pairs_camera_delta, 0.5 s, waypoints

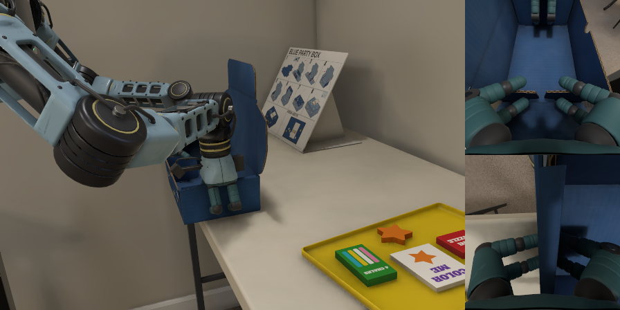R -20 124 896, 9 95 30, -25 -27 93, 12, tips 19 -8 105, 19 21 110, -19 20 110, -19 -7 106. L -82 20 1096, 25 82 -51, -96 16 -22, 41, tips 19 29 113, 19 -29 113, -19 -28 113, -19 29 113. Base. Camera 389, -9 -95 -30

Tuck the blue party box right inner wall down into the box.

R: position x=+1 y=+1 z=-1 rotation rx=-1.6 ry=+0.3 rz=-0.1 grip=-12 thumb thumb_x=+0 thumb_y=+8 thumb_z=-1 index index_x=+0 index_y=-9 index_z=-6 middle middle_x=+0 middle_y=-9 middle_z=-6 ring ring_x=+0 ring_y=+13 ring_z=-4 | L: position x=+0 y=+4 z=+1 rotation rx=-0.2 ry=+0.0 rz=+0.2 grip=+1 thumb thumb_x=+0 thumb_y=+0 thumb_z=+0 index index_x=+0 index_y=-4 index_z=+1 middle middle_x=+0 middle_y=-2 middle_z=+1 ring ring_x=+0 ring_y=+0 ring_z=+0 | base forward=+0 left=+0 turn_left=+0.0
